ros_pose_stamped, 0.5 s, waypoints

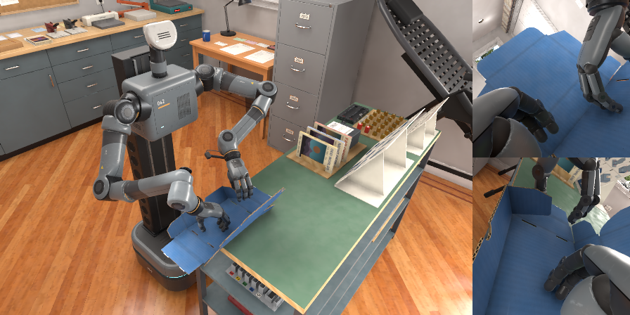R 550 -212 879, 1 -1 -100, 42 91 0, 45, tips 17 16 124, 26 77 124, 6 78 124, -15 78 121. L 544 -61 924, 35 -18 -92, -82 41 -39, 45, tips 16 -15 124, 26 -77 125, 6 -77 125, -15 -78 121. Base. Camera 1149 -772 1786, -53 61 -59, 75 67 1
right_pose: {position: {x: 0.5495, y: -0.2115, z: 0.8789}, orientation: {x: 0.213, y: 0.977, z: -0.001, w: 0.006}}
right_gripper: {position: 0.0451}
right_thumb: {thumb_x: 0.0168, thumb_y: 0.0158, thumb_z: 0.1235}
right_index: {index_x: 0.0263, index_y: 0.0772, index_z: 0.1245}
right_middle: {middle_x: 0.0056, middle_y: 0.0776, middle_z: 0.1244}
right_ring: {ring_x: -0.0154, ring_y: 0.0780, ring_z: 0.1210}
left_pose: {position: {x: 0.5438, y: -0.0609, z: 0.9240}, orientation: {x: -0.515, y: 0.834, z: -0.171, w: 0.105}}
left_gripper: {position: 0.0454}
left_thumb: {thumb_x: 0.0160, thumb_y: -0.0153, thumb_z: 0.1235}
left_index: {index_x: 0.0263, index_y: -0.0771, index_z: 0.1248}
left_middle: {middle_x: 0.0056, middle_y: -0.0772, middle_z: 0.1248}
left_ring: {ring_x: -0.0153, ring_y: -0.0776, ring_z: 0.1214}
base: {forward: 0.0000, left: 0.0000, turn_left: 0.000}

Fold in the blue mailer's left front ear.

right_pose: {position: {x: 0.5494, y: -0.2116, z: 0.8601}, orientation: {x: 0.212, y: 0.977, z: 0.000, w: 0.001}}
right_gripper: {position: 0.0439}
right_thumb: {thumb_x: 0.0178, thumb_y: 0.0195, thumb_z: 0.1237}
right_index: {index_x: 0.0263, index_y: 0.0833, index_z: 0.1254}
right_middle: {middle_x: 0.0056, middle_y: 0.0768, middle_z: 0.1247}
right_ring: {ring_x: -0.0155, ring_y: 0.0785, ring_z: 0.1210}
left_pose: {position: {x: 0.5198, y: -0.1153, z: 0.9057}, orientation: {x: -0.610, y: 0.783, z: -0.100, w: 0.075}}
left_gripper: {position: 0.0432}
left_thumb: {thumb_x: 0.0168, thumb_y: -0.0176, thumb_z: 0.1235}
left_index: {index_x: 0.0267, index_y: -0.0772, index_z: 0.1248}
left_middle: {middle_x: 0.0056, middle_y: -0.0774, middle_z: 0.1248}
left_ring: {ring_x: -0.0152, ring_y: -0.0777, ring_z: 0.1214}
